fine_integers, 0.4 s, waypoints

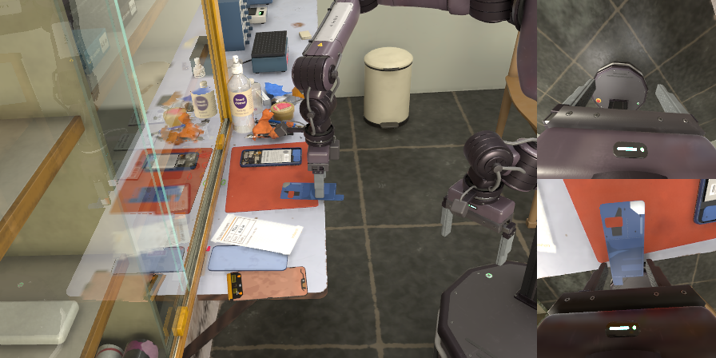R 414 -414 779, 0 -1 -100, -76 -65 1, 68. L 373 -36 795, 0 0 -100, 0 -100 0, 110. Camera 1150 344 1555, -50 -65 -58, -75 66 -9
41350,-41419,77947,28464,-13044,115,6794,37266,-3606,79519,-31395,12,35,11000

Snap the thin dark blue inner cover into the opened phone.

40672,-40687,77193,28480,-13057,45,7634,37311,-3638,79511,-31406,12,17,11000
